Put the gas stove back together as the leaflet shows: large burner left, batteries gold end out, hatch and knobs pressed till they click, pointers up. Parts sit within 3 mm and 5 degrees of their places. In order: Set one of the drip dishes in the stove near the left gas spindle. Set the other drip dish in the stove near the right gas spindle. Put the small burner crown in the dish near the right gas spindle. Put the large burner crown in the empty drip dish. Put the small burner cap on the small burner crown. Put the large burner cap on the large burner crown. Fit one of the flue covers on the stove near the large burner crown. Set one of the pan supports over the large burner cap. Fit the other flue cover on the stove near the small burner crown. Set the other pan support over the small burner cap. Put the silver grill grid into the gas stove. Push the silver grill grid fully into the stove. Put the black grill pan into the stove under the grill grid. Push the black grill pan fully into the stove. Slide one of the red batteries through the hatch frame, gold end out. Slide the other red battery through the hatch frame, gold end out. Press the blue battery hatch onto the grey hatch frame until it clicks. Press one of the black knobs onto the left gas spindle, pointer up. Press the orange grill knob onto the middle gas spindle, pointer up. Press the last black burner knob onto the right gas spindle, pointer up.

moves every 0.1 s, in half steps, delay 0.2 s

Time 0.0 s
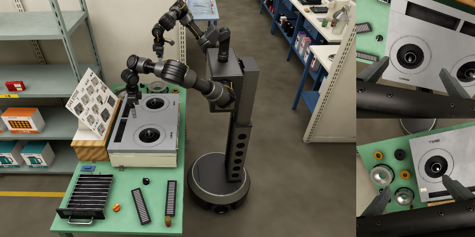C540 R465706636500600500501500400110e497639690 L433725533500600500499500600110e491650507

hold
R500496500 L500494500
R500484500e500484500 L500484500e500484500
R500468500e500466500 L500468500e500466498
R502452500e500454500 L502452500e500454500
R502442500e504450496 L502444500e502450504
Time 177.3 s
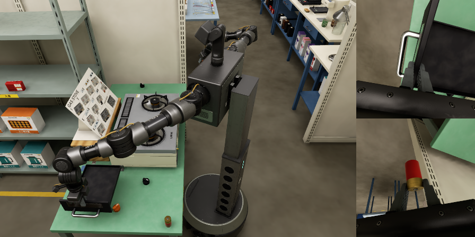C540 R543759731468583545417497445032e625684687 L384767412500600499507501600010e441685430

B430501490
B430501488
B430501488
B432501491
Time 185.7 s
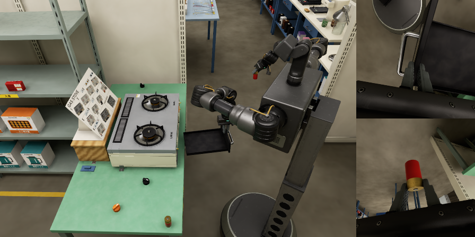C540 R640759684472583548412497453032e716685632 L568790554503600497400502494010e525693520

Le506492505
hold
L501496497501500504500
L499496498502500506500
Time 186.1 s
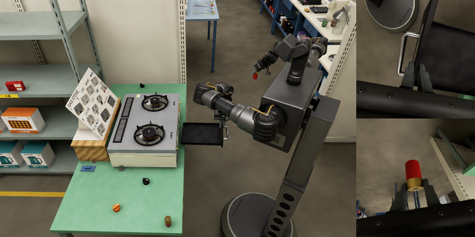C540 R640759684472583548412497453032e716684632 L564789562502600498400502510010e528692522

hold
L499496498
hold
hold
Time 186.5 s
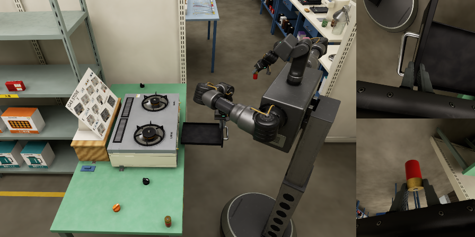C540 R640759684472583548412497453032e716684632 L564789562500600499400500509010e528692522

hold
L499496496
L498496494
hold
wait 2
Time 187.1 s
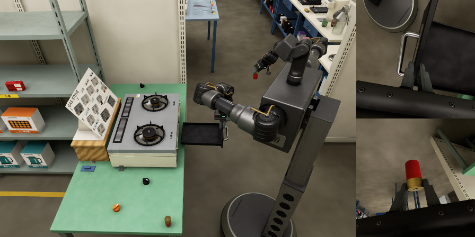C540 R640759684472583548412497453032e716684632 L563789562500600499400500509010e528692522

L498496501
L494496502502500503500
L491494501
L488494501
L488494501
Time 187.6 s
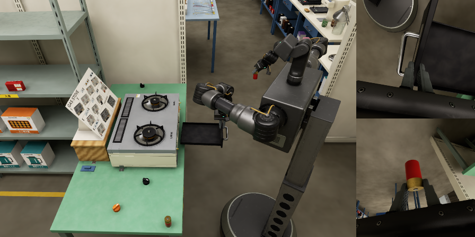C540 R640759684472583548412497453032e716684632 L563789562500600500400500509010e527692522

L487494502
L489494502
L489494502501502504500
L489494502
